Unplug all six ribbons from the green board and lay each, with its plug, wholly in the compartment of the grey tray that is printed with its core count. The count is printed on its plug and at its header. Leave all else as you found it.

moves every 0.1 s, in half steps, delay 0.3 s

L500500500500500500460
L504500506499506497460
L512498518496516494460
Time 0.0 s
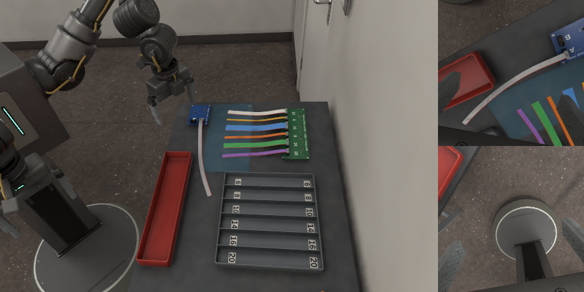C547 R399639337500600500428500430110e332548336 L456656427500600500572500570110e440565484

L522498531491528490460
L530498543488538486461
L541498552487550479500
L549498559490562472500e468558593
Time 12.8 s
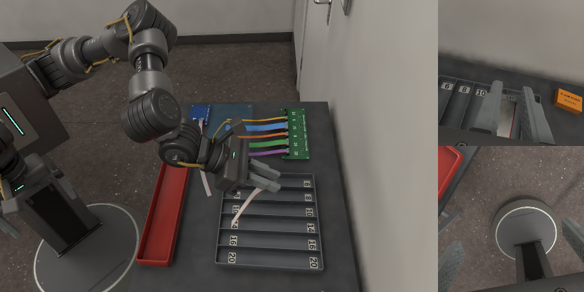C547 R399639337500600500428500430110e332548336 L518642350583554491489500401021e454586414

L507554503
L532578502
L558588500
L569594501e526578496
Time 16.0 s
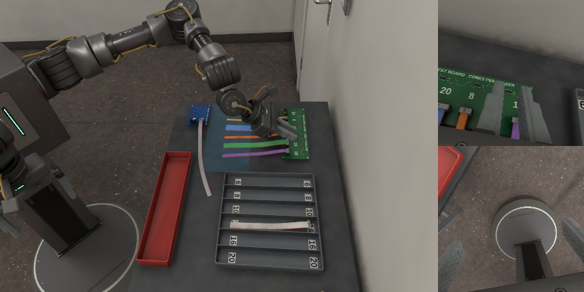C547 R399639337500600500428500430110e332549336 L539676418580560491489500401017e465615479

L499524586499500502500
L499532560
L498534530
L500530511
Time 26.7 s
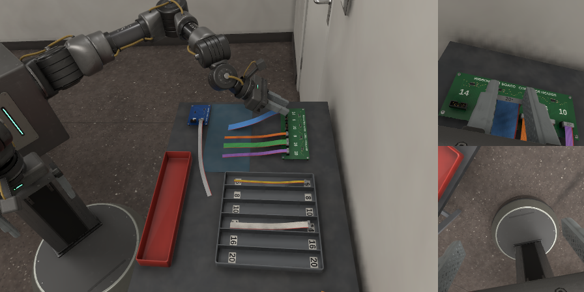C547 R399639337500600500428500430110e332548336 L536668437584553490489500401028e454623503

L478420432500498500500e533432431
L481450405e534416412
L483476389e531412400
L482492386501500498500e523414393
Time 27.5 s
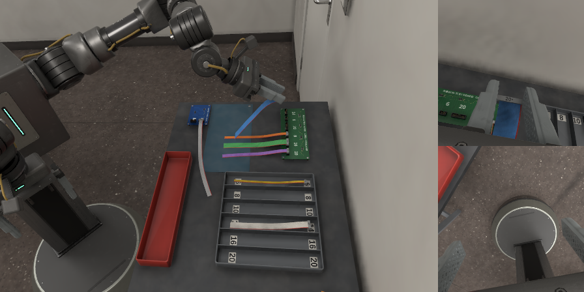C547 R400639337500600500428500430110e332548336 L529640414585552491490500401028e462599480

L482500386501500498500e496470379
L482500386e494484380
L483502385e488492382
L484502387e482498386
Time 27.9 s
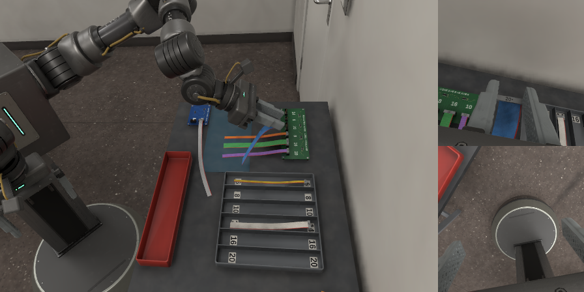C547 R400639337500600500428500430110e332549336 L526640391585552491490500401028e463588455

L484502387499500497500e477502389
L484502387
L482502386
L483500389
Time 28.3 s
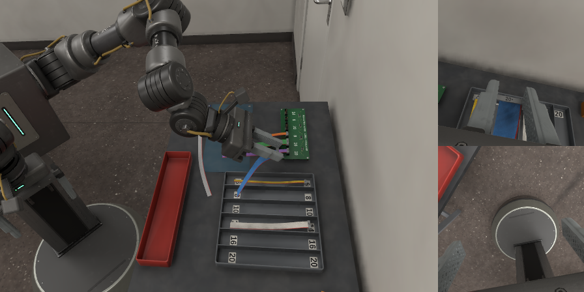C547 R399639337500600500428500430110e332549336 L522641368585551491490500401028e460586431

L484500394501502498500
L486500408
L489500428
L493500460
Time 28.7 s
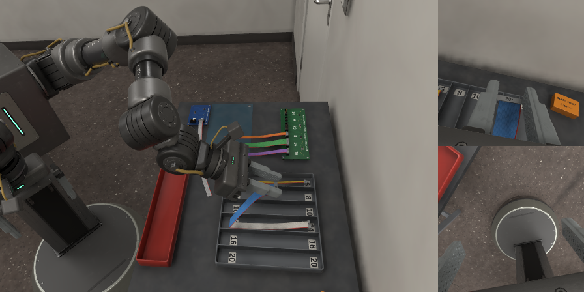C547 R399639337500600500428500430110e332548336 L518641345586551492490500400028e453589408

L497500486
hold
hold
hold
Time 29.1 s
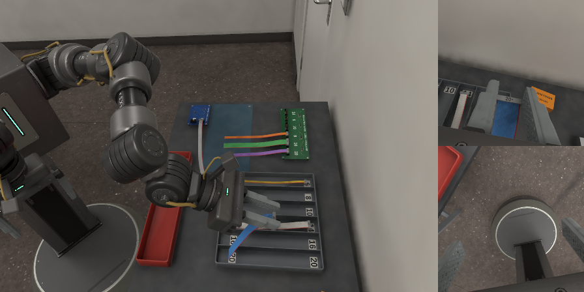C547 R399639337500600500428500430110e332548336 L515642329586550491490500401028e446593394

L500504500
L502524501
L510552502
L532576500498500499500
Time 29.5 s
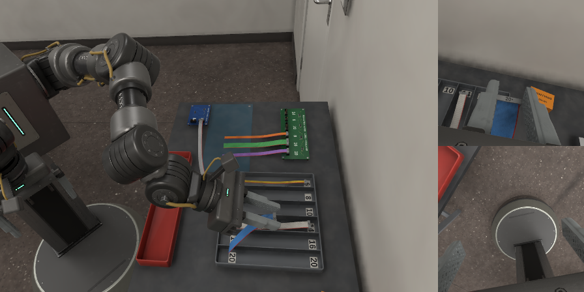C547 R399639337500600500428500430110e332548336 L516642330586550491489500401028e446593394

L555590499
L566594497
L565596495
L560598497
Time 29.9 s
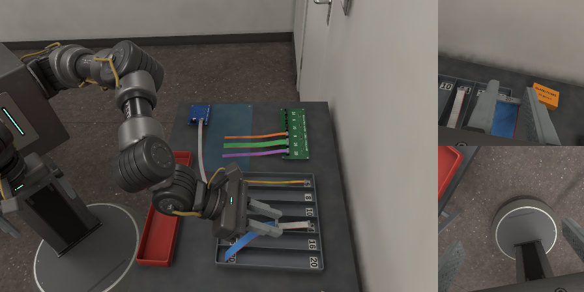C547 R399639337500600500428500430110e332548336 L518650329586550491489500401028e448599393

L552596496e495596481
L534584497e495584485
L517564501500500500510e492562492
L504536500500500500505
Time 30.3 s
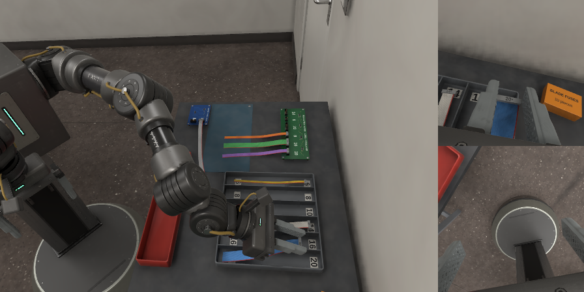C547 R400639337500600500428500430110e332548336 L530668329586550491490500401028e449615389

hold
hold
hold
hold
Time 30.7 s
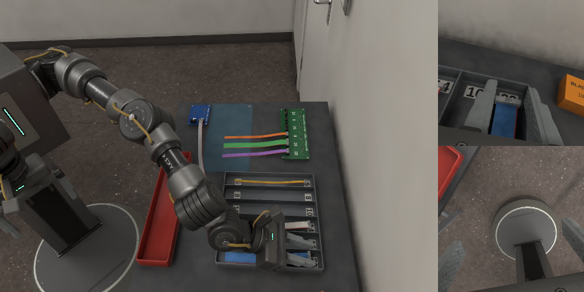C547 R400639337500600500428500430110e332549336 L536684328586550491490500401039e448629386

L501474503
L500452511
L500450546
L501472587500500504486
